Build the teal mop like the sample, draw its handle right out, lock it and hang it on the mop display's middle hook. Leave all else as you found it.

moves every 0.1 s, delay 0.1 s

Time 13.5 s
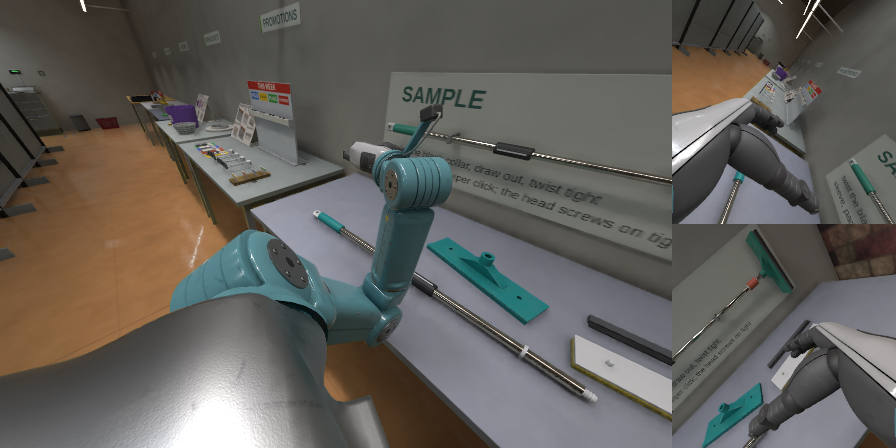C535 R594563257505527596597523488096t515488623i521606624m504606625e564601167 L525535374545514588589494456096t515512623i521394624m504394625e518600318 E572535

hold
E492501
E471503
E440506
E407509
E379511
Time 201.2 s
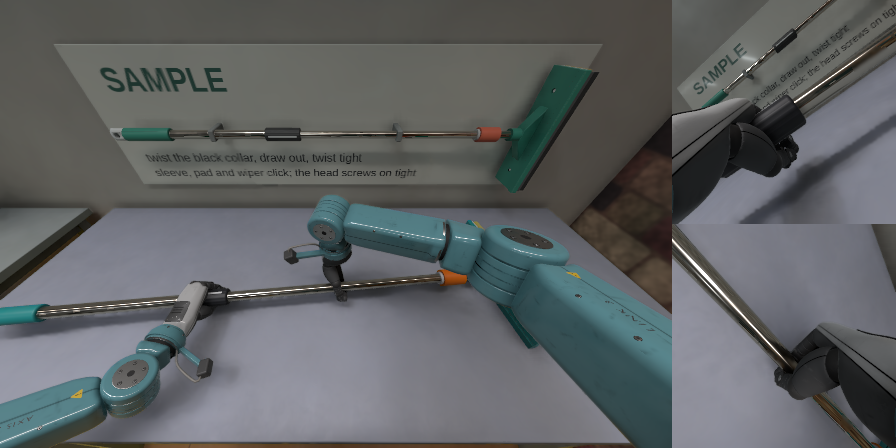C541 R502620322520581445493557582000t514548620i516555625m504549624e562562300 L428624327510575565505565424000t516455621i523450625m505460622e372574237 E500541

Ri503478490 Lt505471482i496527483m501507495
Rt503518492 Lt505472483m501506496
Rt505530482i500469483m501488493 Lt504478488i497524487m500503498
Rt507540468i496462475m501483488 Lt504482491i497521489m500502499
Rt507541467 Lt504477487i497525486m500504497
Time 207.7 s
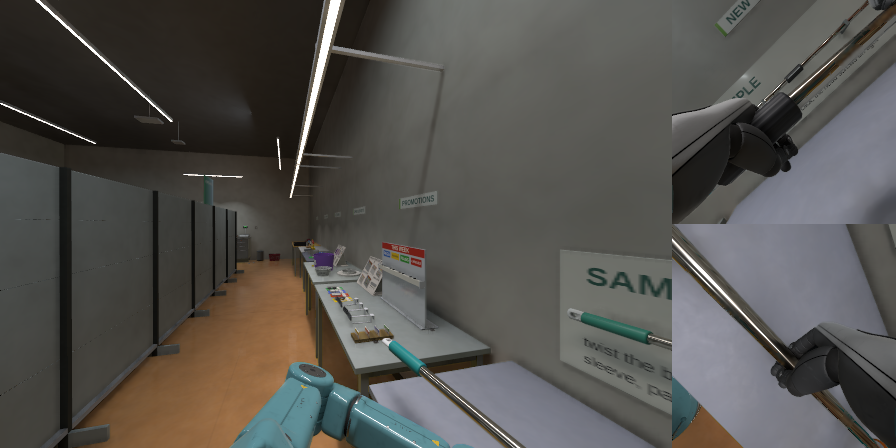C500 R615607258453581466577557529000t515553619i522554625m504547623e580556205 L600612330565576507425565493000t514451619i521452624m505466617e485581357 E574500

Li496540467 B451501528
B447501531
B443501533
B439501535
Li496540467 B435501537
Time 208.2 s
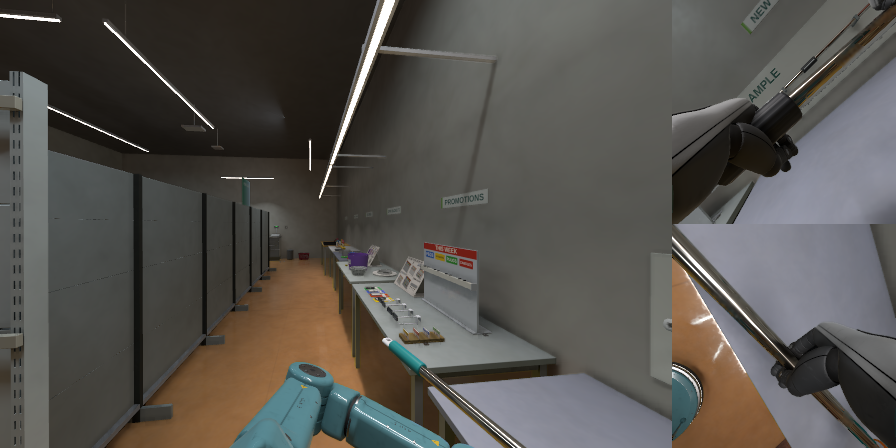C500 R615607258453581466577557529000t515553619i522553624m504547623e583556205 L600612330565576507425565493000t514451619i521452624m505466617e490581358 E574500

B433500539
B431500540
B430501541
Lt515464473 B429501542
B428500542
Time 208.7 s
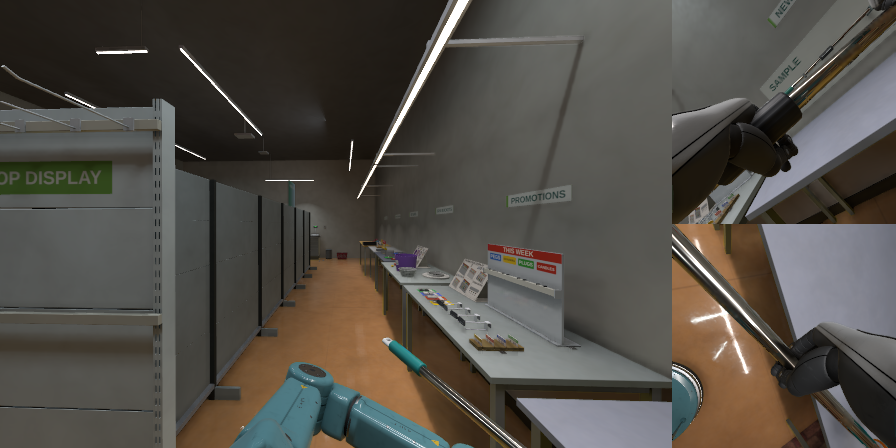C500 R615607258453581466577557529000t515553619i522553624m504547623e580557205 L600612330565576507425565493000t514451619i521452624m505466617e485581357 E574500

B428500541
B430501540
Rt502535473m501489493 B432501540
B434501539
B436501537
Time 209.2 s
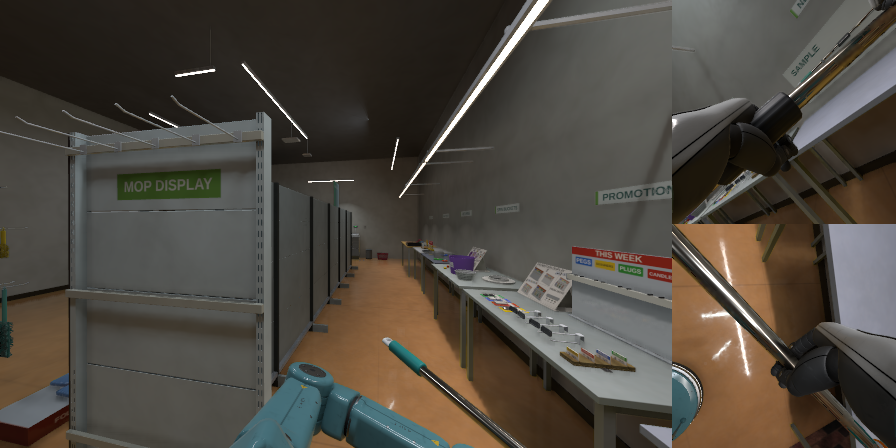C500 R615607258453581466577557529000t515553619i522553624m504547623e580557205 L600612330565576507425565493000t514451619i521452624m505466617e485581357 E574500

B440501535
B444500532
B448501530
B453501527
B458501524
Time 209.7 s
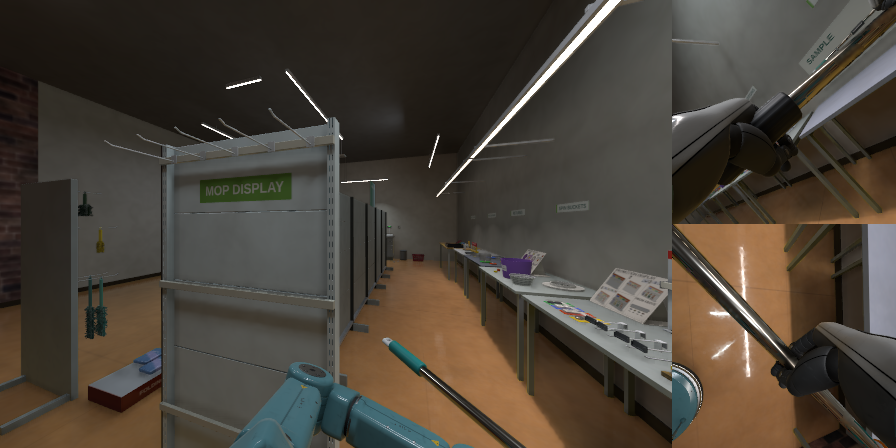C500 R615607258453581466577557529000t515553619i522553624m504547623e581557205 L600612330565575507425566493000t514451619i521452624m505466617e486581357 E574500

B464501521
B470501518
B476501514
B482501510
B489500506
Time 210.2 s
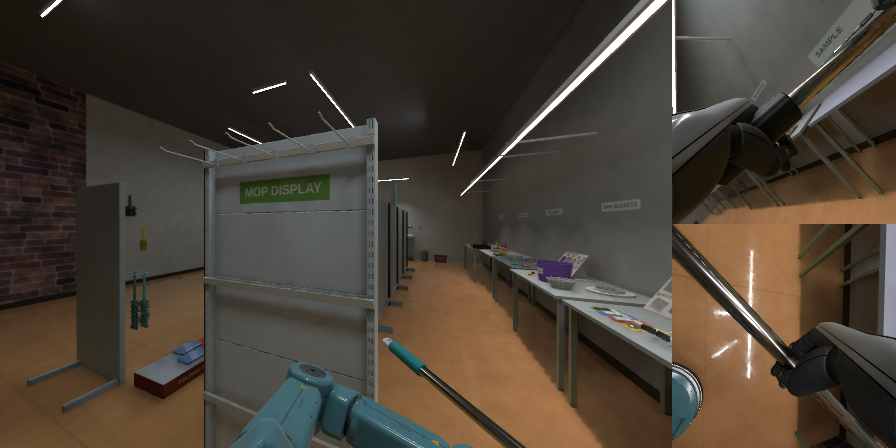C500 R615607258453581466577557529000t515553619i522553624m504547623e581557205 L600612330565576507425566493000t514451619i521452624m505466617e486581357 E574500

Rt501535473i494463475 B496500503
hold
hold
hold
hold
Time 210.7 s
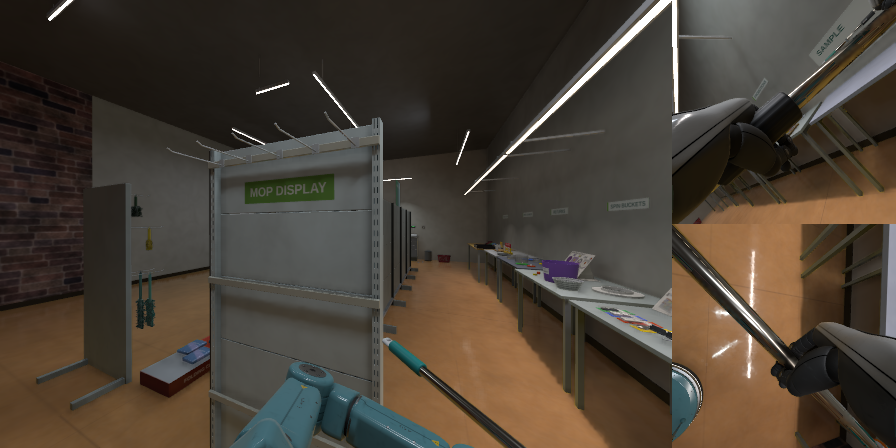C500 R615607258453581466577557529000t514553619i522553624m504547623e580557205 L600612330565576507425565493000t514451619i521452624m505466617e485581357 E574500

hold
hold
R500497500503501498500 L503496500502501499500
R499498499505503497500 L506492500504503498500
R498500498508505496500e513504473 L513486501508507496500
R497501498511507494500 L518482501511510495500
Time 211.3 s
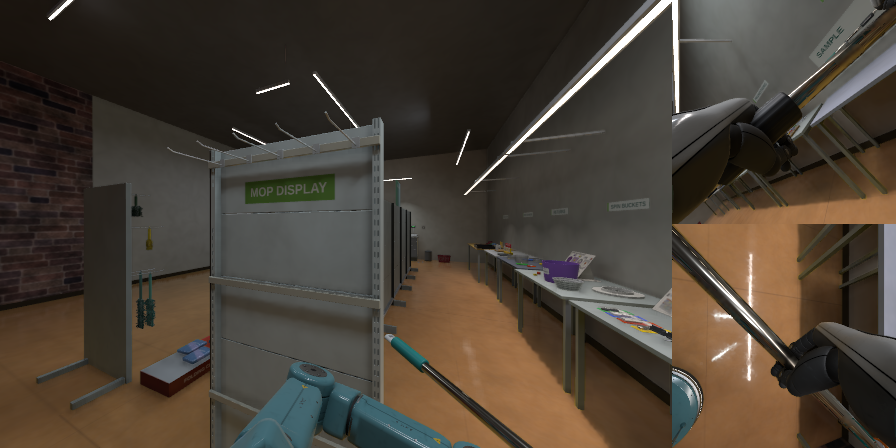C500 R615607258453584471579554528000t514553619i522553624m504547623e584558199 L602609331567574508426567497000t514451619i521452624m505466617e487581357 E574500

R495502498514509493500 L522476500513511494500
R495502498515510493500t500534474m501489494e511510461 L522475498514511494500
R495502499515511493500e508509466 L521474496514512493500
R495501500514511493500e505509470 L520474495514512493500
R495502500514510493500e503511472 L520474493514512493500
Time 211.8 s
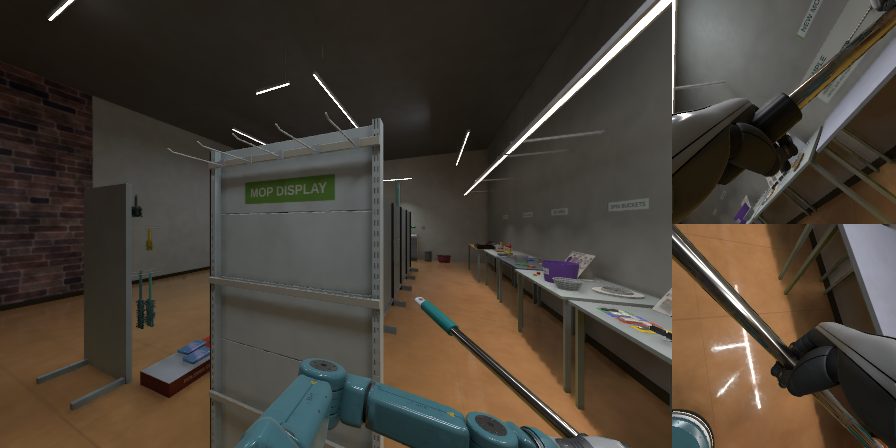C500 R613611257461592500590538523000t514553619i522553624m504547624e588564180 L614596330576564510436572527000t514451619i521452624m505466617e495578357 E574500

R496502500514510493500e502510475 L519474491514512493500
R496502501514510493500e501510478 L518474488514512493500
R495502502514510492500 L516474487515511493500
R495502502514511492500 L514474485515511493500
R495502503514511493500 L513474483514512493500
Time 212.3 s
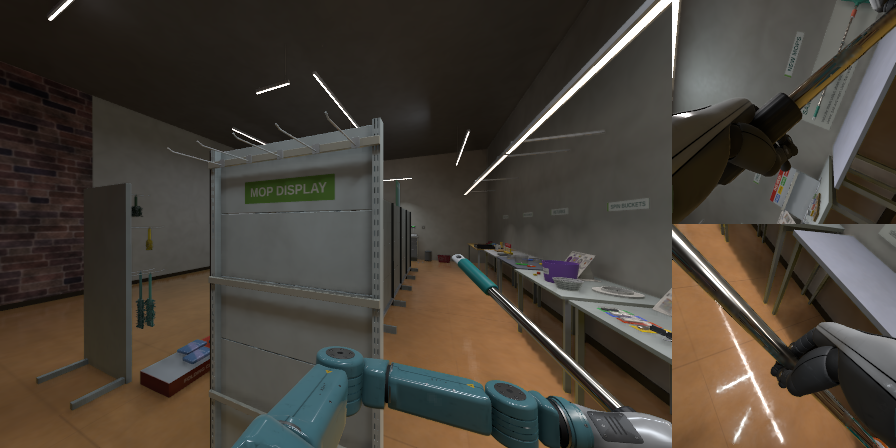C500 R611614259475592529597523512000t514553619i522553624m504547624e588570168 L624581325585552508453569556000t514451619i521452624m505466617e504570357 E574500

R496502503514510493500 L512475482514512494500
R496502504514510492500 L511476480514512494500
R496501504513511492500 L508476478514511493500
R495501504513511492500 L506477477514511493500
R496501505513511492500 L505478476515512493500
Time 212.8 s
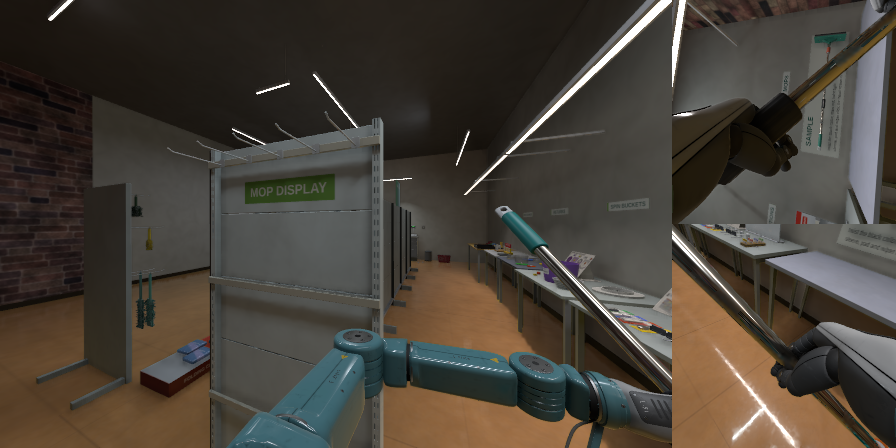C500 R609616262494583555599511495000t514553619i522553624m504547624e585580163 L629567314592540500475557578000t514451619i521452624m505466617e512561355 E574500

R496501505513511492500e494517503 L503479474515512493500i496540468
R496501506513511492500e493518505 L501480473514511493500
R496500505514511492500e491519506 L499481472514511493500
R496499506514510492500 L497481471514512493500
R496499506513510492500 L496483470514512493500
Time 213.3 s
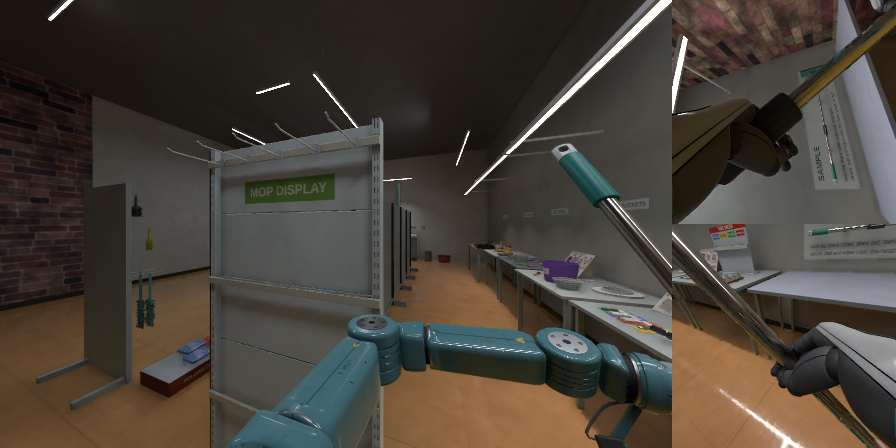C500 R608618266516567573597503476000t514553619i522552624m504546623e581591165 L631555300595530489499537593000t514451619i521452624m505466617e519553351 E574500

R497499506512511493500 L494485470514511493500
R497500505512512493500i495469478m501486489 L493484470515511493500
R497500505513512493500 L490484469515512493500
R496499506513511493500e479527516 L489486470515512494500
R498499505513512493500m501486491e476529517 L487488470515512494500
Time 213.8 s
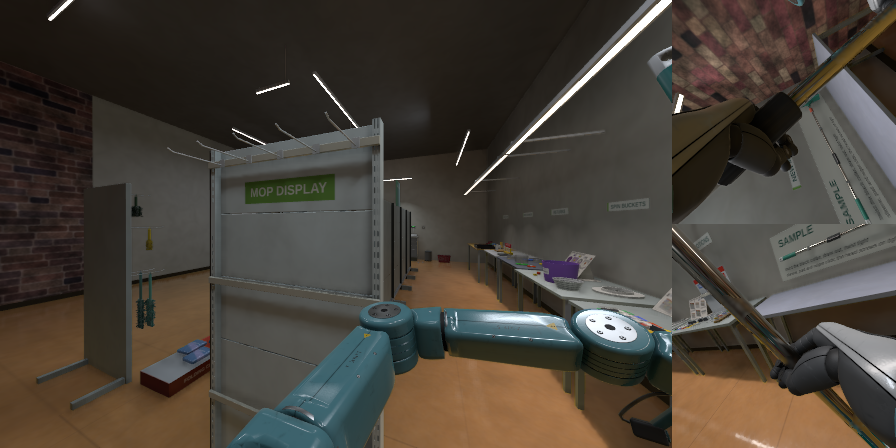C500 R608617270538544581591499458000t514554618i522548623m504546622e573603172 L627547283595522476521513597000t514451619i521452624m505466617e524546347 E574500

R498500505513512493500e478524519 L485488469514512493500
R498499505512511493500e478520519 L484490470514511493500
R498498505511510494500e477519518 L486491473514510494500
R498499503508508496500 L488493479511508496500
R499501501505505497500i495470479 L492494487507506498500
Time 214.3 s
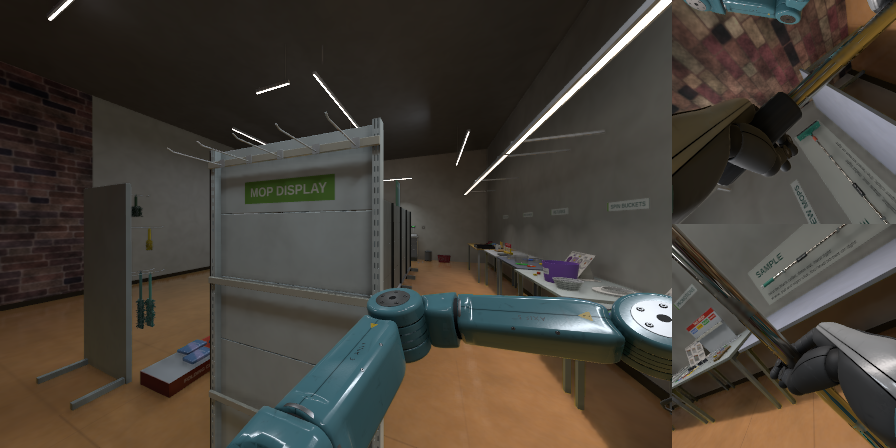C500 R608615274558520579581501441000t514555618i522548623m504546623e563614181 L620543267591518464539487591000t514451619i521452624m505466617e527539344 E574500

L496496495504503499500
R499502499 L499496499
R498502499499500500500 L499495501
hold
hold
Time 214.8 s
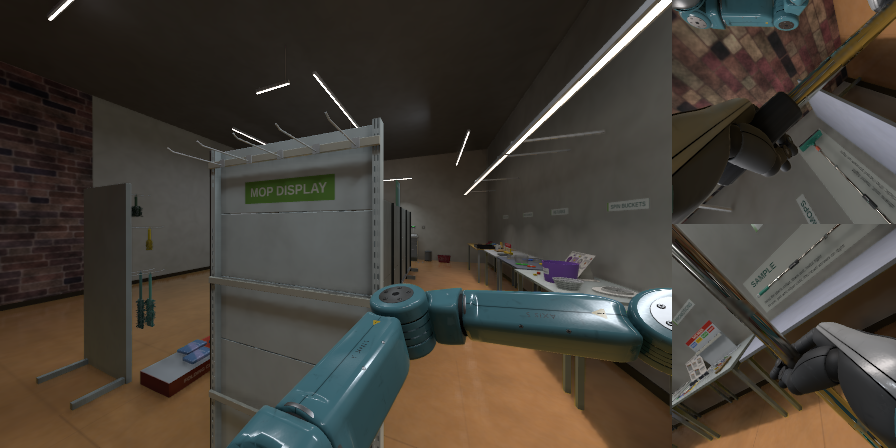C500 R608614274560516578579502439000t514555618i522547623m504546623e562614182 L618543264590518461542484589000t514451619i521452624m505466617e527539343 E574500

L500496501 B499502502
R500501499 B496508508
B490517516
B484526524
L496496503 B479533532
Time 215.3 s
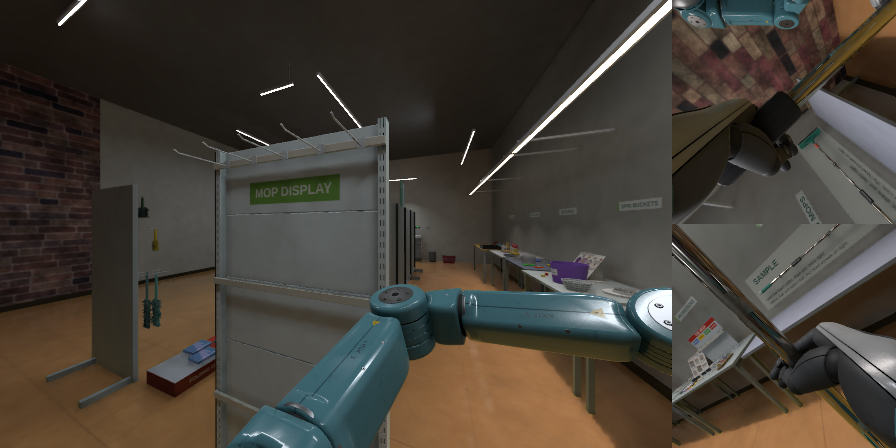C500 R608615274560517578579502439000t514555618i522547623m504546623e560614184 L618543265591517461542484590000t514451619i521452624m505466617e524539346 E574500

B475540538
B471546544
B468550548
L498497501 B466553552
B464555554
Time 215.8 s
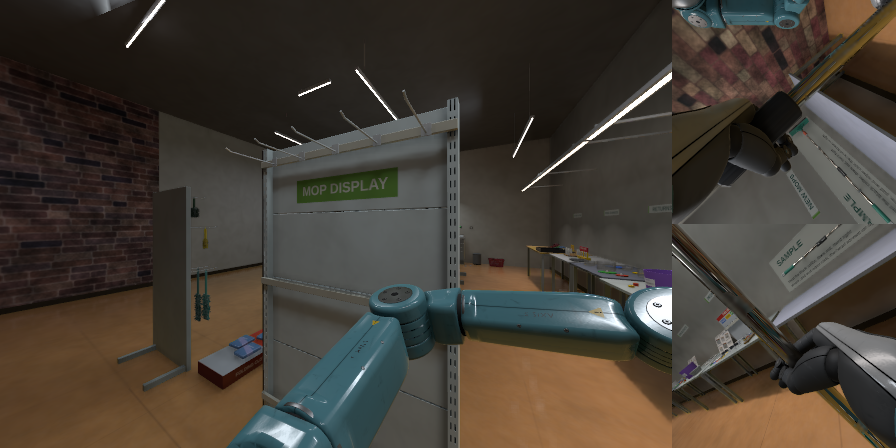C500 R608615274560517578579502439000t514555618i522547622m504546623e560614186 L618542265591517461541484590000t514451619i521452624m505466617e522539347 E574500

B464556554
B464555553
B466552551
B468549548
B472545544
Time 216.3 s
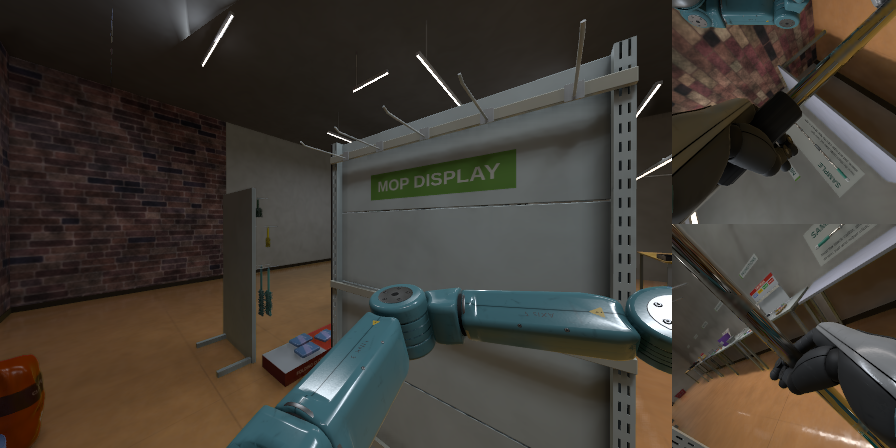C500 R608615274560517578579502439000t514555618i522547622m504546623e560614185 L618542265591517461541484590000t514451619i521452624m505466617e523539346 E574500

B475539538
B480532531
B485524524
Ri496472480 B490516516
B495508508
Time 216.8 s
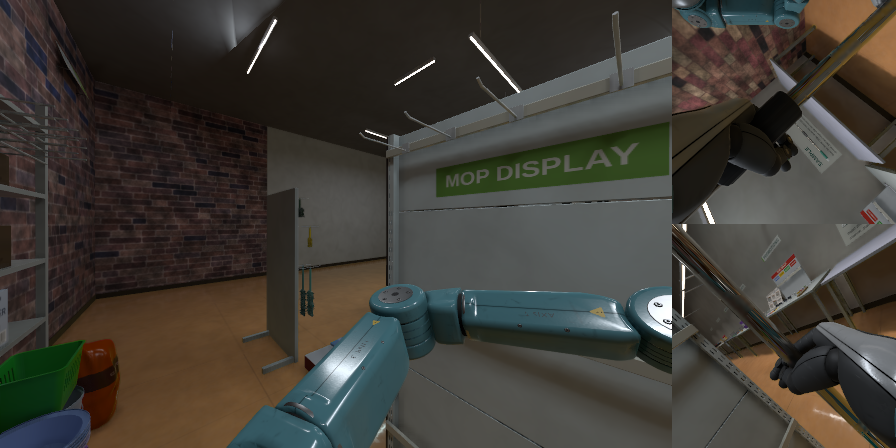C500 R608615274560517578579501438000t514555618i522547622m504546623e562614182 L618542265591517461541484590000t514451619i521452624m505466617e528539343 E574500

B500506505
B502514510
B503527520
B503539530
B503550538
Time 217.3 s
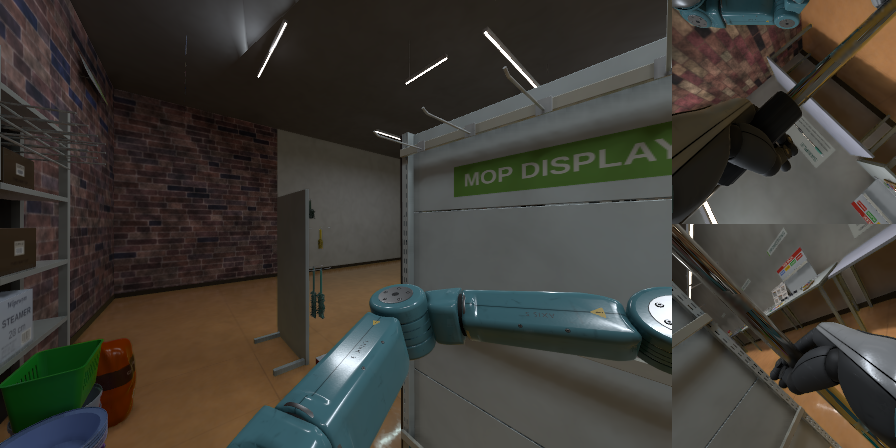C500 R608615274560517578579502439000t514556618i521547622m504547623e561614183 L618542265591517461541484590000t514451619i521452624m505466617e527539344 E574500

B503557544
B504561547
B504562548
B503561547
B503557544
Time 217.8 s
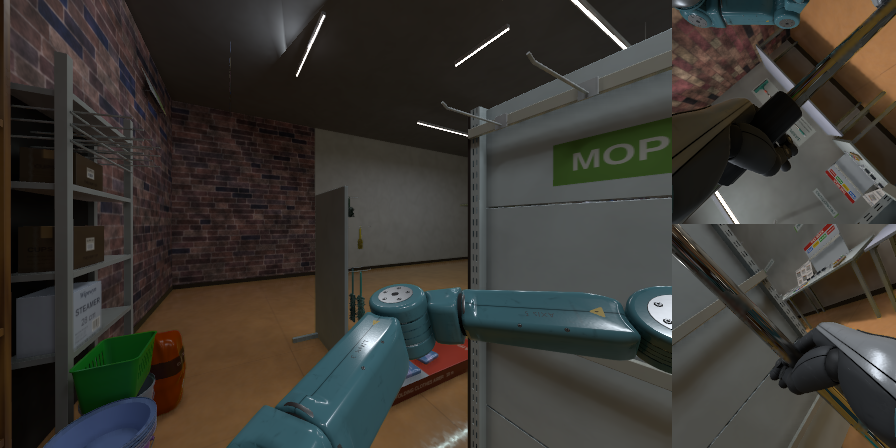C500 R608615274560517578579502439000t514556618i521547622m504547623e561614186 L618542265591517461541484590000t514451619i521452624m505466617e524539347 E574500

R499499498500500499500 B503550539
B503541532
B502530524
R500500496500500500500 B501517514
hold
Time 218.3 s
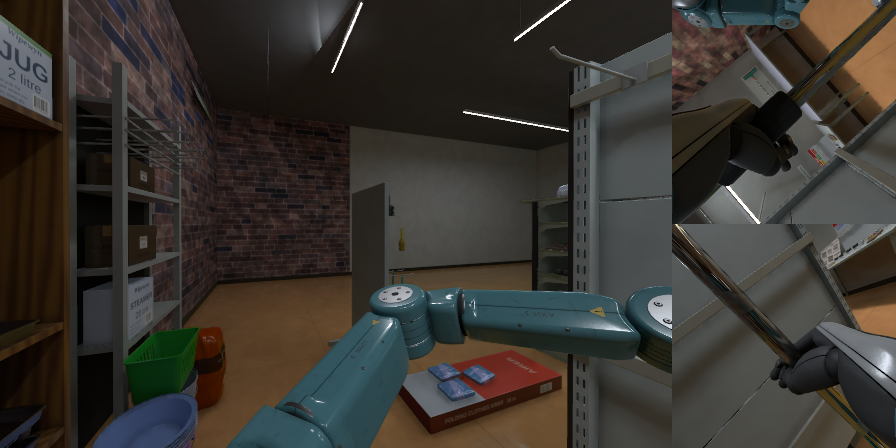C500 R608615274560517578579501439000t514556618i521547622m504546623e562614182 L618542264591517461541484590000t514451619i521452624m505466617e527539343 E574500

R500499496
hold
hold
R499500500
hold
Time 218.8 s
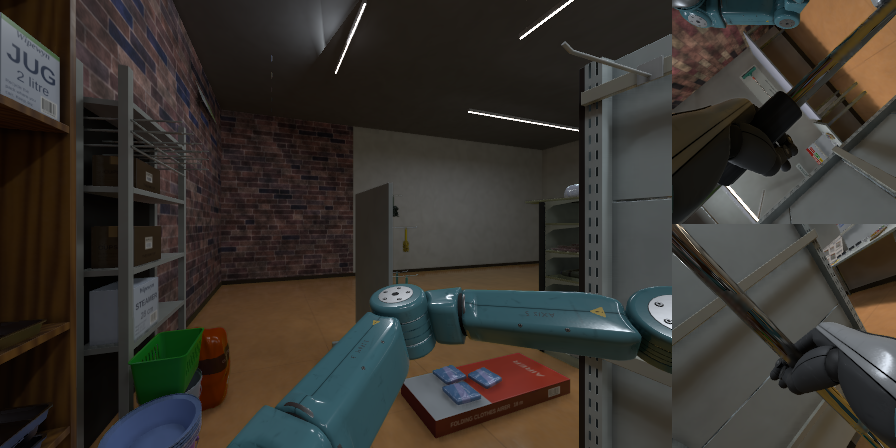C500 R608615274560517578579501439000t514556618i521547622m504547623e562614182 L618542264591517461541484590000t514451619i521452624m505466617e527539343 E574500

hold
hold
R499498500500499499500 L499498500500500500500
E491499
E469497
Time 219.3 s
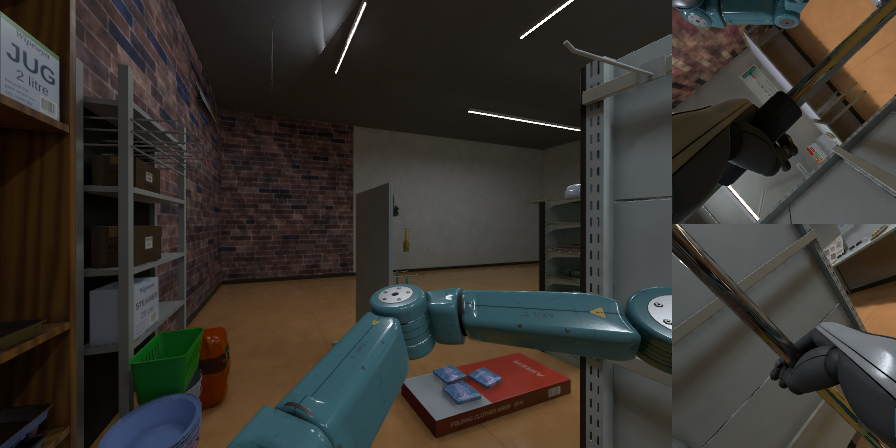C500 R608615274560517578579501439000t514556618i521547622m504547623e562614181 L618542265591515462541485590000t514450619i521452624m505466617e527539344 E574500

E438494
E406491
E379489
E359487
Rt500531474i497472481 Lt514465472i497539468m500505496 E350486
